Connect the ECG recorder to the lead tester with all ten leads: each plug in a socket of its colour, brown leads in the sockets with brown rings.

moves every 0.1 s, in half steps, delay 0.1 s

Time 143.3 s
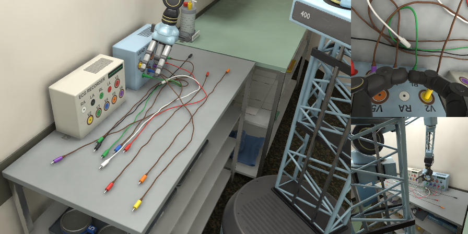C535 R496669588482598495473490404001t500485658i530625656m500510658r470625656e553495589

R553498503503470496500
R559500507503466496500
R562504508503466496500t500499500m500501500
R554506513502468498500
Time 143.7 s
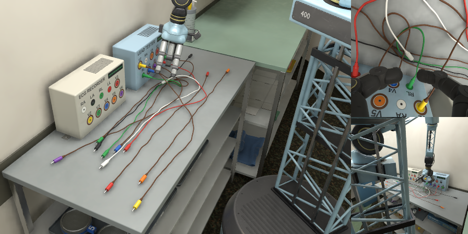C535 R506668588486599494493493400023t500476658i530624657m500522660r470625657e557493592

R546508512502474498500m500499500
R536506512500478498500
R527504507500484498500
R521504505500490500500
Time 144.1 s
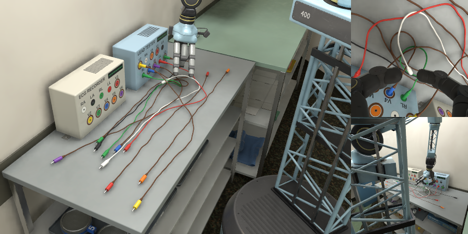C535 R516670591488599493513494401023t500476658i530624657m500522660r470625657e562493597

hold
hold
R500500500
hold
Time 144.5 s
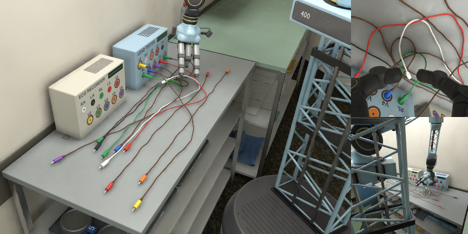C535 R519670591489599492518494402022t500476658i530624657m500522660r470625657e563493599

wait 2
R501514504500494500500
R501528508502486500500
R502544512500482500500
R500548514500480500500
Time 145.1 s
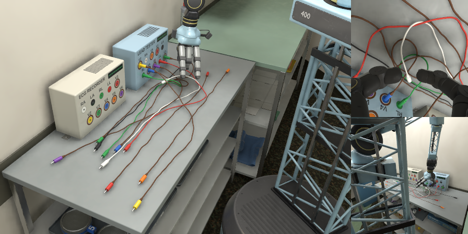C535 R519675593490599492525495403022t500476658i530624657m500522660r470625657e562498602

R504554514500480500500
R502554512500480500500
R499550508
R501540504502494500500
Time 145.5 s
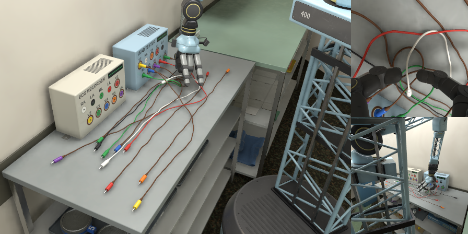C535 R519686595491599490537494407022t500476658i530624657m500522660r470625657e562509608

R500528502
R500518498
R502510500
hold
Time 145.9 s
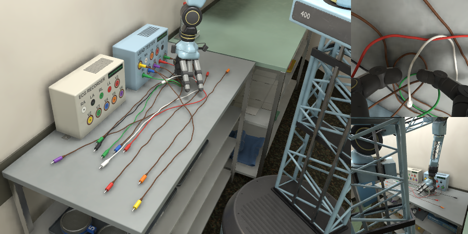C535 R519691596491599491538495408022t500476658i530624657m500522660r470625657e559512607

hold
hold
Rt500502500m500498500
Rt500505500m500495500
Rm500495500
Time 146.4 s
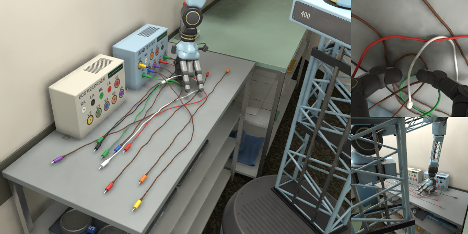C535 R519691596491599491538495408019t500477658i530624657m500520660r470625657e559512606

Rt500504500m500495500
Rt500504500m500495500
Rm500495500
Rt500504500m500495500
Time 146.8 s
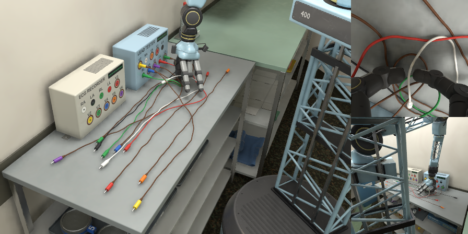C535 R519691596491599491538495408008t500482658i530624657m500514660r470625657e559512606

Rt500504500m500495500
Rt500504500m500495500
Rt500505500m500496500
Rt500505499
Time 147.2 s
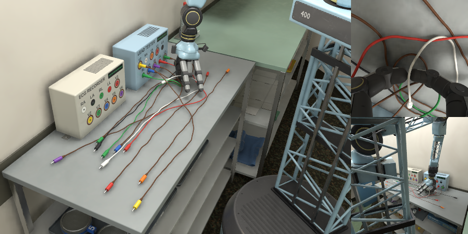C535 R519691596491599491538495408000t500486659i530624657m500508660r470625657e559512606

Rt500505499
Rt500505496i500498502m500490494r500497502
Rt500513491i500494505m500478485r500493506
Rt500520485i500493506m500468474r500493506
